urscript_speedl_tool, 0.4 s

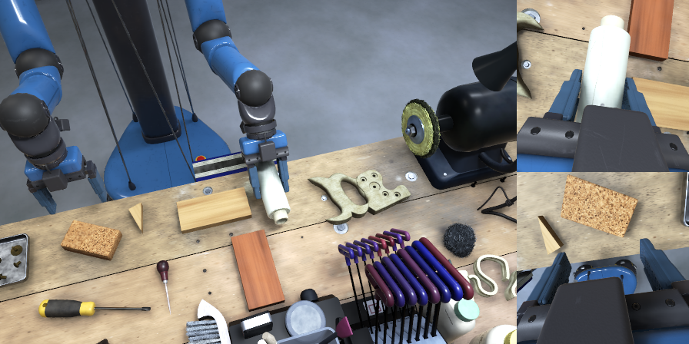R -378 745 409, 9 98 -20, -96 3 -26, 94. L 29 777 455, 17 77 -62, -96 0 -26, 54. Camera 837, 0 84 54, 100 0 0

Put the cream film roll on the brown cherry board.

speedl(in_tool([0.000, 0.000, 0.000, 0.00, 0.00, 0.00]), a=5) # right
rq_move(0) # right
speedl(in_tool([0.165, 0.091, 0.102, 0.00, 0.01, 0.00]), a=5) # left
rq_move(134) # left
